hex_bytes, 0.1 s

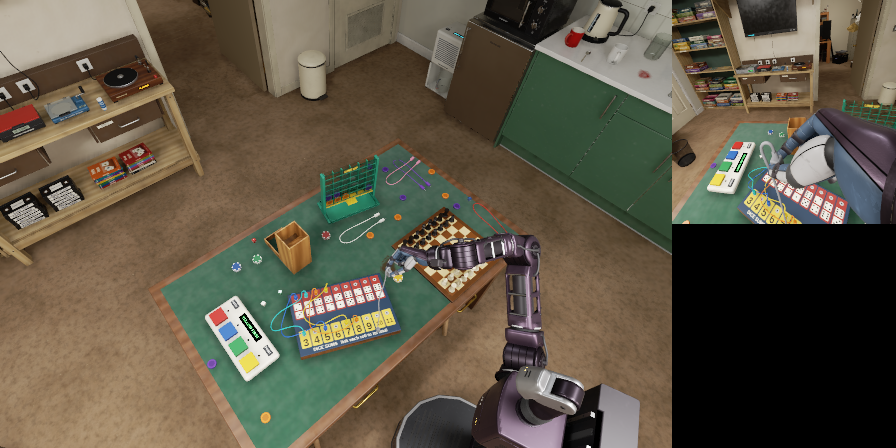R 156 937 517, -64 68 -36, -49 0 87, 1, tips 13 31 105, 13 51 106, 6 37 54, -9 36 49, -18 34 44. Base. Camera 1472, 0 81 59, 100 0 0

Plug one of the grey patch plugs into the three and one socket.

79A82C864800800800FFF800800800800800800800800800800800800800800800800800800
